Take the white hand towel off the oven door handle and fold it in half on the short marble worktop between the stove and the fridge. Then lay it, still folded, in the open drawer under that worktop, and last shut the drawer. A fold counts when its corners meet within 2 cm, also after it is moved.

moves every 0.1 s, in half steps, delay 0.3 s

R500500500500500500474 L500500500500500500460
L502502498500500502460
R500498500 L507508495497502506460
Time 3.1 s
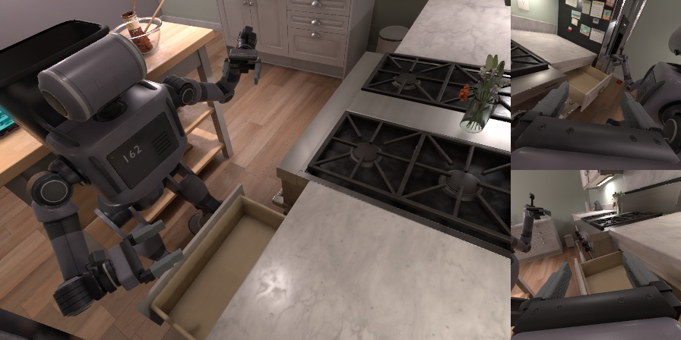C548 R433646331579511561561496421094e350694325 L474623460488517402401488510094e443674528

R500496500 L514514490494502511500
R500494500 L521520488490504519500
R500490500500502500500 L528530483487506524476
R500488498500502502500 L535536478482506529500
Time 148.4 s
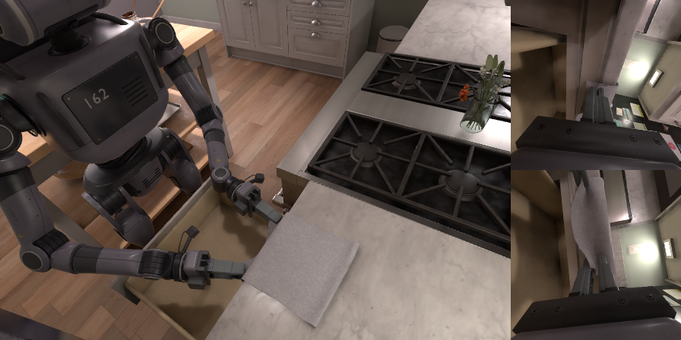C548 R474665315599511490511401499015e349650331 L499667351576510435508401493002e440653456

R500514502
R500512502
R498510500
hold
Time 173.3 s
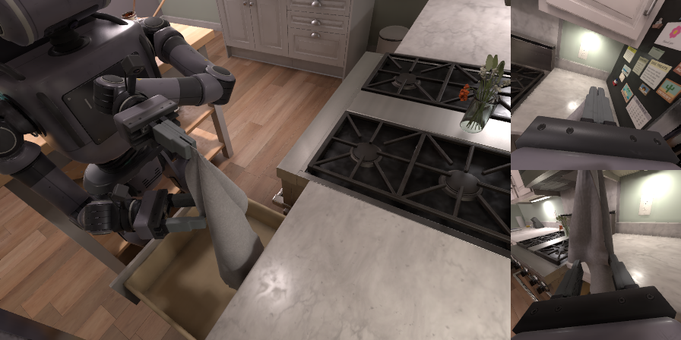C548 R461621332600508504504489401050e358659364 L470577331578514438440486421002e463600418

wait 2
R500498500500500500486
R500496502
R502496502
R502496502
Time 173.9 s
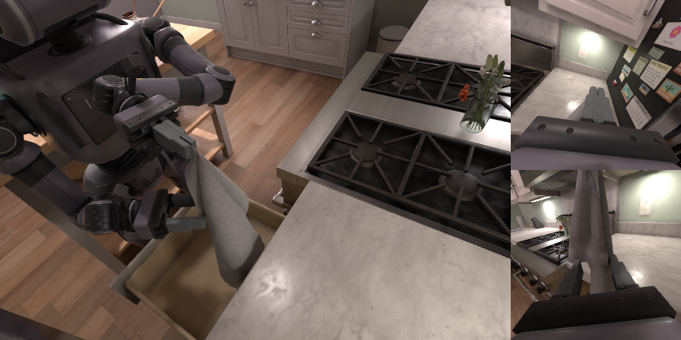C548 R461621332600508504504489401050e358659364 L470577331578514438440486421002e463600418

R504496501
R504496501
R506500501e500500492
R507502503e496500487
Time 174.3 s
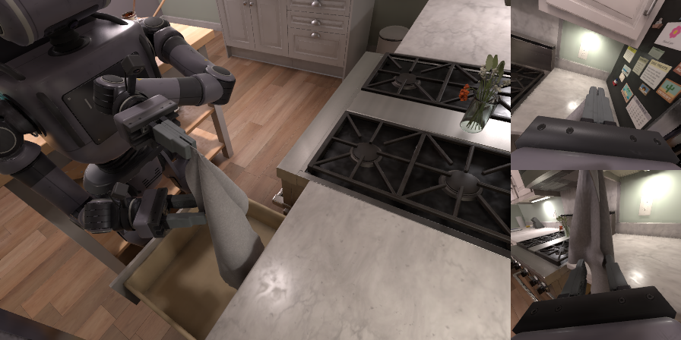C548 R461620332600508504504489401036e359659364 L470577331578514438440486421002e463600418

R506500501e498500491
hold
R500500500
R500500500500500500464
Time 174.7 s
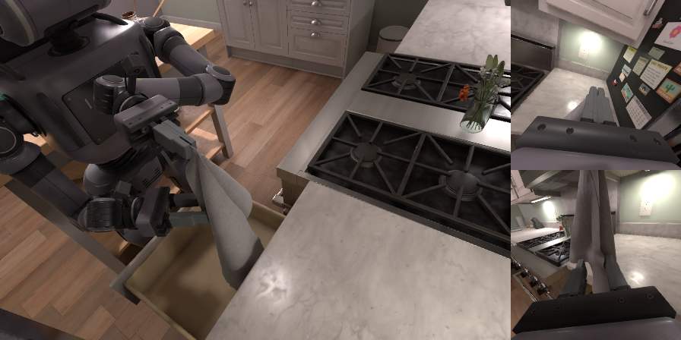C548 R462620332600508504504489401036e359658363 L470577331578514438440486421002e463601418

hold
R500500500
hold
hold
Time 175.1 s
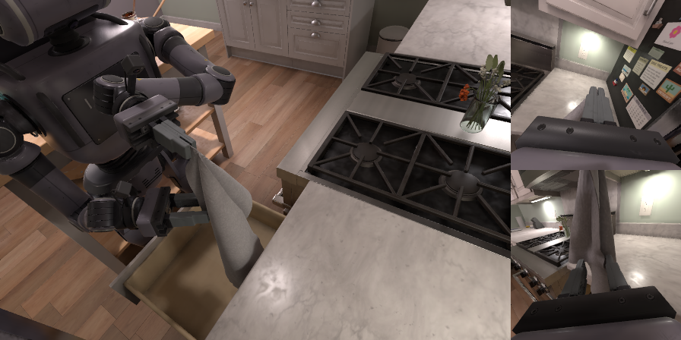C548 R462619332600508504504489401036e359658362 L470577331578514438440486421002e463600418

hold
hold
hold
hold
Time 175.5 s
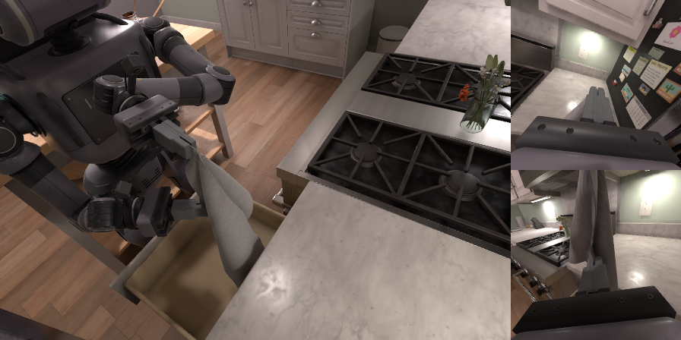C548 R462619332600508504504489401002e359658362 L470577331578514438440486421002e463600418

hold
hold
hold
hold
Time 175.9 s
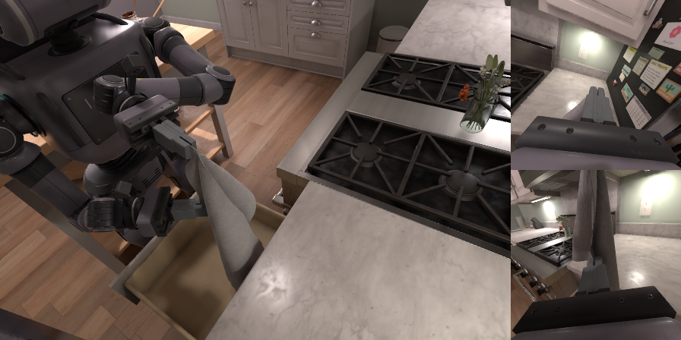C548 R462619332600508504504489401002e359658362 L470577331578514438440486421002e463600418

hold
hold
hold
hold
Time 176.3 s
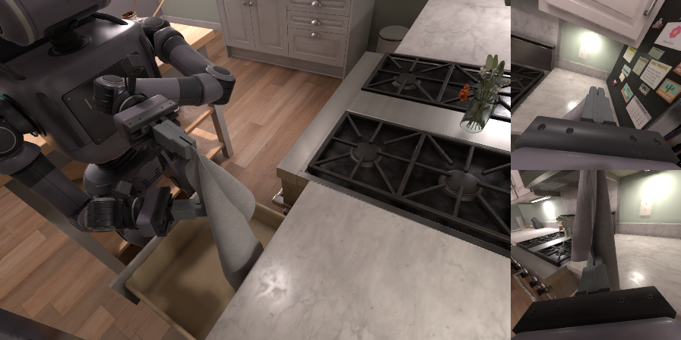C548 R462619332600508504504489401002e359658362 L470577331578514438440486421002e463600418

hold
hold
hold
hold
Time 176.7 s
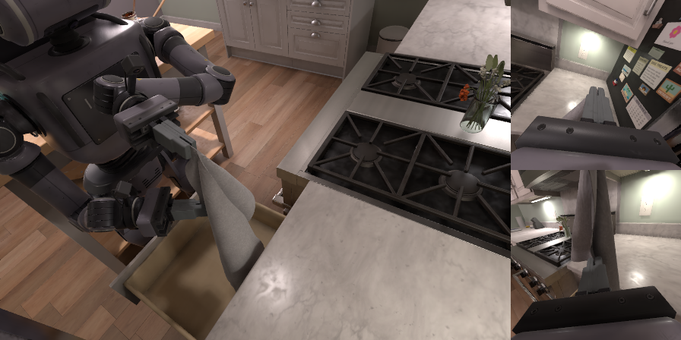C548 R462619332600508504504489401002e359658362 L470577331578514438440486421002e463600418

hold
hold
hold
hold
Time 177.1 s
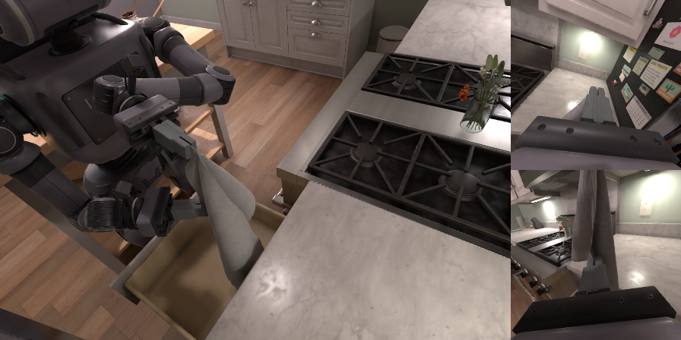C548 R462619332600508504504489401002e359658362 L470577331578514438440486421002e463600418

hold
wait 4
R498492498494500499500 L505494505495502503500
R499482494486500499500 L510488512488502508500
R498468487474498499500 L520482522479502514500
